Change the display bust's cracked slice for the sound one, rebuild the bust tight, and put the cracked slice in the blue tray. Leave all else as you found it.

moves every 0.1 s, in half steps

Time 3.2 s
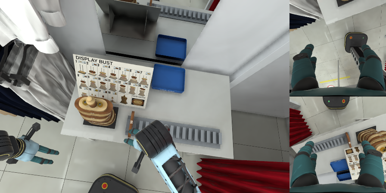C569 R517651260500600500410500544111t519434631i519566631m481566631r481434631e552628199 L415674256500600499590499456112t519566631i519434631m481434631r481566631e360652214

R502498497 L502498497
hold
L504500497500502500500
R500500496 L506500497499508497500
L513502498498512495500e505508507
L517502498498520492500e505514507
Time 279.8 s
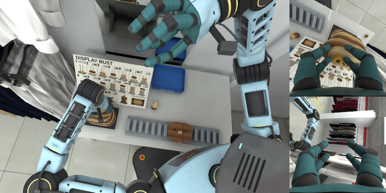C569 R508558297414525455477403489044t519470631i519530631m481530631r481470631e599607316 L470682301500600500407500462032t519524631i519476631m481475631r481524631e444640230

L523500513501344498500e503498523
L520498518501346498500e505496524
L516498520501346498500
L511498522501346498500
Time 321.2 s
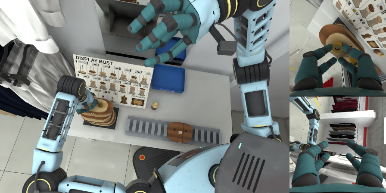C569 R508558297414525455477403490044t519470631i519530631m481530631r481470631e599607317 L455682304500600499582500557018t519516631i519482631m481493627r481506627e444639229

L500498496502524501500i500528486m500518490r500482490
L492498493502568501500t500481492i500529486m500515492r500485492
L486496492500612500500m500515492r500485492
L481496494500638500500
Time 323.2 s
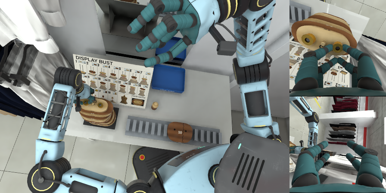C569 R508558297414525455477403489044t519470631i519530631m481530631r481470631e599607316 L451682312501600500400501497018t518517631i519483631m481494627r481506628e446640237

L530498496499652502500t500488496i500516494m500505498
L528498490500652500500t500490496i500515494m500503498r500497498
L522498489500626500500t500491497i500513495m500502499r500498499
L517498491500580500500i500512496m500501500r500499499
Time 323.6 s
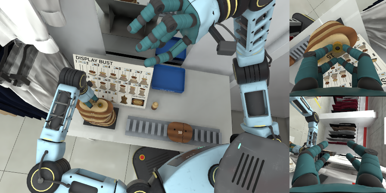C569 R508558297414525455477403489044t519470631i519530631m481530631r481470631e599607316 L455682311500600500427500568018t519517631i519482631m481493627r481506628e446639236

L510498494500538500500i500513495m500502499r500498499
Li500514495m500503499r500497499
hold
hold
Lt500493498i500511497m500502499r500498499
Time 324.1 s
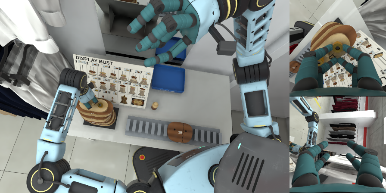C569 R508558297414525455477403490044t519470631i519530631m481530631r481470631e599607316 L455682311500600500435500576019t519517631i519482631m481493628r481506628e446639236

L504498500500496500500t500497499i500504499m500501500r500499500
L503498502500484500500t500501500i500499500m500499500r500501500
L501498503500468500500t500503500i500497500m500497500r500503500
L494498506500430500500t500505500i500495500m500495500r500505500
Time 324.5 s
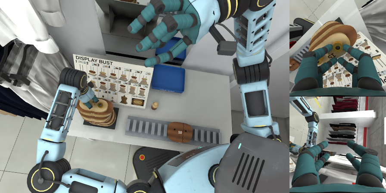C569 R508558297414525455477403490044t519470631i519530631m481530631r481470631e599607316 L455682311500600500427500569023t519519631i519480631m481491628r481508628e446640236

L489498508500394500500t500507500i500493500m500488502r500513502e503494506
L483498506500368500500t500505500i500496500m500488503r500513503
L480498503500356500500t500502499m500489502r500511502
L481500501502352501500i500498500r500507501
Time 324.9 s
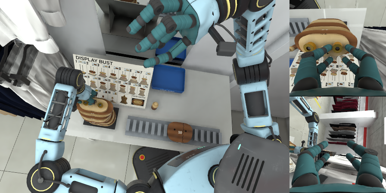C569 R508558296414526455477403489044t519470631i519530631m481530631r481470631e599607316 L452682312501600500400501505030t519525631i519479631m481479630r481521630e446639237

L483500497500350500500t500499500m500496501
L482500492500350500500i500496501
L483498486500350500500i500498500e498500487
L484498480502350501500e496496486
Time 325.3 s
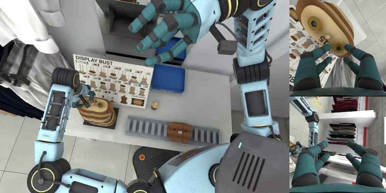C569 R508558297414525455477403490044t519470631i519530631m481530631r481470631e599607316 L449682311501600500429501430033t519524631i519475631m481476631r481523631e446640236

L489498478502350501500i500501500e496498479
L493498476502350501500i500501500e496498479
L500498475500350500500e496500482
L505498475500350500500e497496480
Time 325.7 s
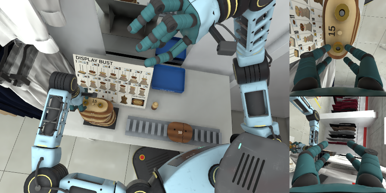C569 R508558297414525455477403490044t519470631i519530631m481530631r481470631e599607316 L447682308500600501505501400032t519524631i519476631m481476631r481523631e445639232

L508498477501358498500e496500482
L508498482501396498500
L506498490
hold
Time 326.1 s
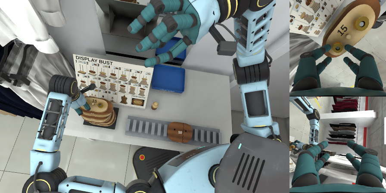C569 R508558297414525455477403489044t519470631i519530631m481530631r481470631e599607316 L448682305500600501556501417032t519524631i519476631m481476631r481523631e444639229

hold
hold
hold
Lt500495500i500505500m500505500r500496500
hold
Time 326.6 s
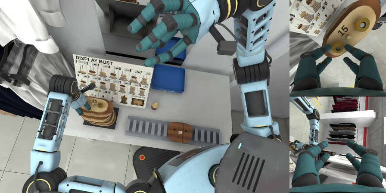C569 R508558297414525455477403490044t519470631i519530631m481530631r481470631e599607316 L448682305500600501557501418030t519523631i519477631m481477631r481523631e444639229

Lt500495500i500505500m500505500
Lt500495500i500505500m500505500r500496500
Lt500499500r500496501
Lt500499500i500501500m500501500r500499501
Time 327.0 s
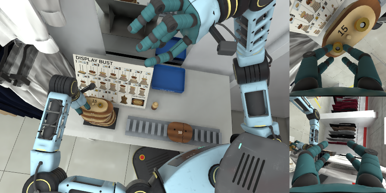C569 R508558297414525455477403489044t519470631i519530631m481530631r481470631e599607316 L448682305500600501557501418022t519519632i519481632m481483631r481518631e444639229

Lt500493497i500510496m500509496r500492497
Lt500486494i500520491m500518492r500483492
Lt500481492i500526488m500523489r500477489
Lt500483493r500483492
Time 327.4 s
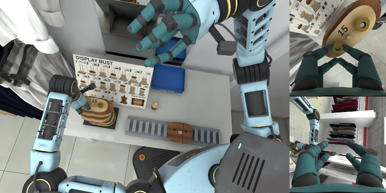C569 R508558297414525455477403490044t519470631i519530631m481530631r481470631e599607316 L448683305500600501557500418018t519517630i519483631m481495626r481506626e444639229

L501498503500524500500t500482493i500526488m500512494
L498496508499568502500
L497496514499610502500t500485495i500522491m500509496r500492496
L498498520500636500500t500484494i500524490m500511495r500490495
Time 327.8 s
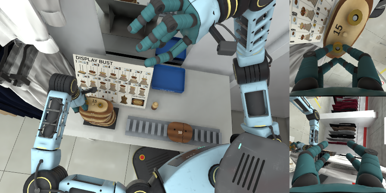C569 R508558297414525455477403490044t519470631i519530631m481530631r481470631e599607316 L447683307500600500522500403018t519517631i519483631m481495627r481506627e444639230

L502498522500644500500i500524489
L506498522500648500500i500523490m500510495r500491495e507496524
L511498522500648500500t500486494i500521491m500508496r500492496e505496524
L516498520500650500500t500487495i500520492m500507497r500493497e506492522
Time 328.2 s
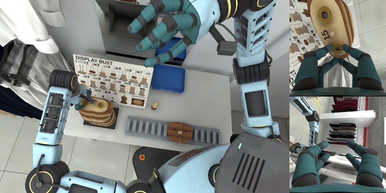C569 R508558297414525455477403489044t519470631i519530631m481530631r481470631e599607316 L448683310501600500444501417018t519517631i519483631m481495627r481507627e445639234

L521498516502650501500i500519492m500506497r500494497
L523498513502650501500
L526498507500644500500m500506497r500494497
L525498505499632502500
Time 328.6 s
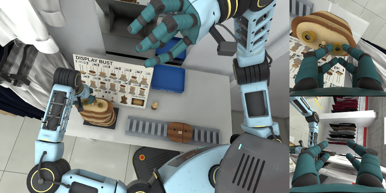C569 R508558296414526455477403489044t519470631i519530631m481530631r481470631e599607316 L451682312501600500401501484018t520517631i519483631m481495627r481507627e446639236

L523498504500618500500
L522498498500604500500
L516498495500582500500
hold
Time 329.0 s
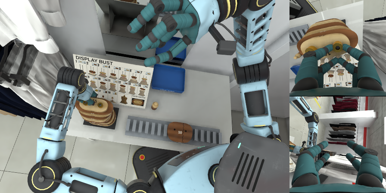C569 R508558297414525455477403490044t519470631i519530631m481530631r481470631e599607316 L453683312501600500407501538018t520517631i519483631m481495627r481507627e446640237

L507498495500524500500
hold
L504498497
hold
L504498497500506500500
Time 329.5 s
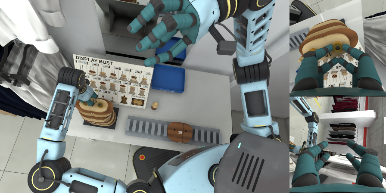C569 R508558297414525455477403490044t519470631i519530631m481530631r481470631e599607316 L454683312501600500410501543018t520517631i519483631m481495627r481507627e446640237

L507498495500530500500i501519492
L511498492500554500500t498488496i502519492e501494498
L511498492500552500500i502519492
L509498496t498487495i502520492
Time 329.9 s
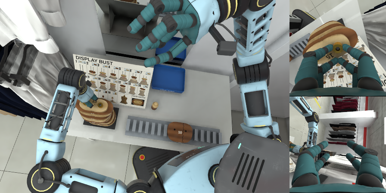C569 R508558296414526455477403489044t519470631i519530631m481530631r481470631e599607316 L454683311501600499420501560018t519517631i519483631m481495627r481507627e446639236

L508498502502516501500i502519492
Li502518493
Lt499488496i502517493
Li502518493
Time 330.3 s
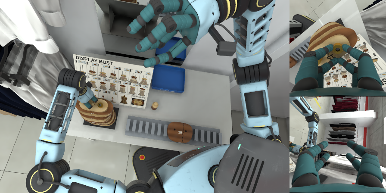C569 R508558296414526455477403489044t519470631i519530631m481530631r481470631e599607317 L454683311501600500424501565018t519517631i519483631m481495627r481507627e446639236

Lt500494498i501509497m500503499r500497499
Lt500500499i500501500m500500499r500499500
Lt500502500i500498500m500498500r500502500
L508498502500500500500t500504500i500496500m500496500r500504500
Lt499510500i500490499m500485502r500513501
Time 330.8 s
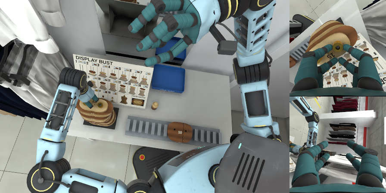C569 R509558297414525455477403490044t519470631i519530631m481530631r481470631e600607317 L455682312501600500425501566025t519521631i519480631m481492627r481510628e446639236

Lt499522500i500476499m500471503r500527503
Lt499518500i500481500m500472503r500527503
Lm500479502r500520502
Li500496500r500511501
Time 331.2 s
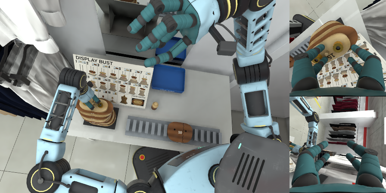C569 R508558297414526455477403489044t519470631i519530631m481530631r481470631e599607316 L455682311501600500425501566063t518540631i519460631m481465631r481536631e446639236

Lm500494500
Lm500493500
Lm500493500
L504490497m500492500
L504476497m500491500
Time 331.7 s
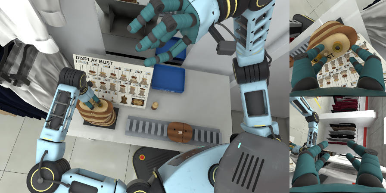C569 R508558297414525455477403490044t519470631i519530631m481530631r481470631e599607316 L455682311501600500424501566064t518540631i519460631m481464631r481540631e446639236

L519458499500490500500m500490500
L546444503500470500500m500491500
L580448508500446500500
L611464514500424500500m500499500
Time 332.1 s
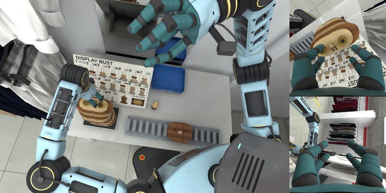C569 R508558296414525455477403489044t519470631i519530631m481530631r481470631e599607316 L460675312501600500417501555064t518540631i519460631m481455631r481540631e446637238

L630482517500410500500m500503500
L641494519500402500500m500505500e525486562
L643498518500398500500
L646498517501396498500
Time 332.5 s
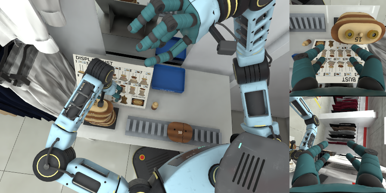C569 R508558297414525455477403490044t519470631i519530631m481530631r481470631e599607316 L481673315500600500400500506064t518540631i519460631m481459631r481540631e450635247

L646504517501398498500
L646512517501398498500
L639530518501402498500
L631552516501408498500e554510571
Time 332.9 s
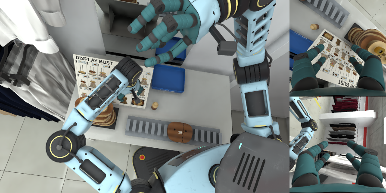C569 R508558297414525455477403489044t519470631i519530631m481530631r481470631e599607316 L504675318499600500412499452064t518540631i519460631m481459631r481540631e457634260

L616576514501418498500e552522563
L602596511502430497500e548534554
L589610508502438497500e543544542
L583618507502442497500e544552540
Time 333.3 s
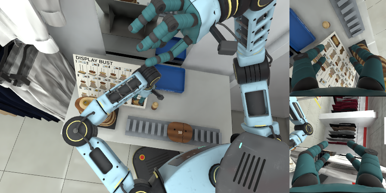C569 R508558297414525455477403489044t519470631i519530631m481530631r481470631e599607316 L521689321499600500440499420064t518540631i519460631m481459631r481540631e465639269

L580622508501444498500e548554538
Re497506501 L580622508501446498500e554558539
L580622508501446498500e558562535
L578624509503446499500e564562533
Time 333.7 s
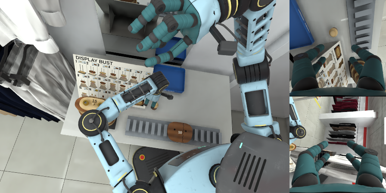C569 R508558297414525455477403490044t519470631i519530631m481530631r481470631e599607317 L533708322500600499468499405064t518540631i519460631m481459631r481540631e474647276

L565602506503454499500
L542566503
L521530500503486499500
hold
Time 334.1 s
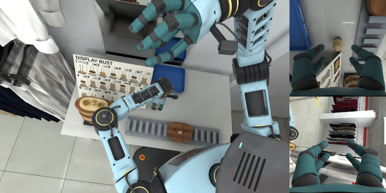C569 R509558297414525455477403490044t519470631i519530631m481530631r481470631e599607316 L542721323500600499487499401064t518540631i519460631m481459631r481540631e481654279

hold
hold
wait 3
L499500497
L497500498
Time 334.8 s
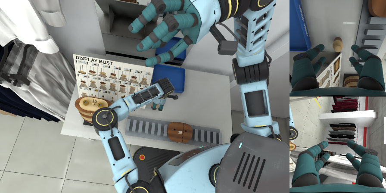C569 R509558297414525455477403490044t519470631i519530631m481530631r481470631e599607316 L542721323500600500488500401064t518540631i519460631m481459631r481540631e481654279

hold
hold
L501500498
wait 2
L501516498t500498500i500503500m500503500r500497500
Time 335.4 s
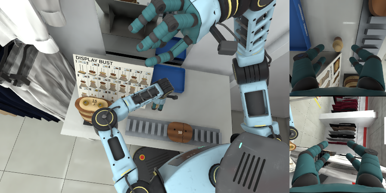C569 R509558297414525455477403490044t519470631i519530631m481530631r481470631e599607316 L541722323500600500488500401064t518540631i519460631m481459631r481540631e481654279

L502536497t500492500i500512499m500512499r500488499
L502556497t500497500i500505500m500504500r500496500
L502564497t500490499i500515498m500515498r500486498
L501562498t500501500i500497500m500497500r500503500
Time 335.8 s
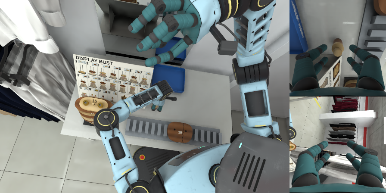C569 R508558297414525455477403490044t519470631i519530631m481530631r481470631e599607316 L542729323500600500488500401050t518534631i519468631m481467631r481532631e482658278

L501550498
L501532498m500493501
hold
hold
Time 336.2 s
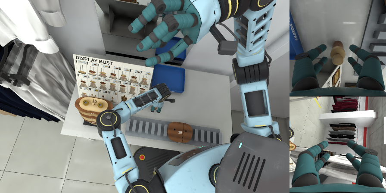C569 R509558297414525455477403490044t519470631i519530631m481530631r481470631e599607316 L542736323500600500488500401055t518536631i519465631m481464631r481535631e483661278

hold
hold
Lt500488500i500512500m500512500r500488500
hold
Lt500488500i500512500m500512500r500488500
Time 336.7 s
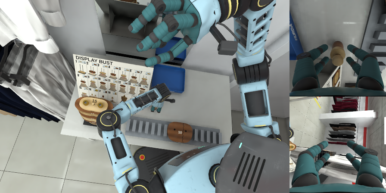C569 R509558297414525455477403490044t519470631i519530631m481530631r481470631e599607316 L542736323500600500488500401040t518528631i519471631m481471631r481529631e483661278

Lt500488500i500512500m500513500r500488500
Lt500497499i500505499m500506498r500494498
Lt500489497i500517495m500519494r500482494
Lt500498499i500502499m500503499r500497499
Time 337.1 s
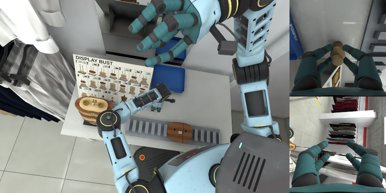C569 R509558297414525455477403490044t519470631i519530631m481530631r481470631e599607316 L542736323500600500488500401021t518519630i519482630m481483630r481517630e483661278

Lt500489497i500515495m500516495r500485495
Lt500482492i500527487m500526487r500473487
Lt500477488i500534480m500533480r500466480
Lt500480490i500532481m500529482r500468481
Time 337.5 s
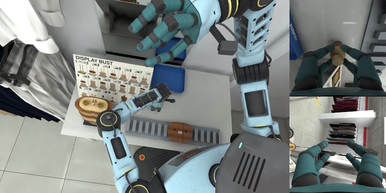C569 R509558297414525455477403490044t519470631i519530631m481530631r481470631e599607316 L542736323500600500488500401013t520513629i519485629m481490628r481512629e483661278

Lt499482492i500530483m500524485r500474485
Lt498484493i500528485m500520489r500478488
Lt498485493i500526486m500518489r500480489
Lt498486494i500525488m500516491r500482491
Lt498487495i500523489m500515493r500484492
Lt498488495i500522489m500513493r500485492
L499500497t498489495i501521490m501513494r501486493
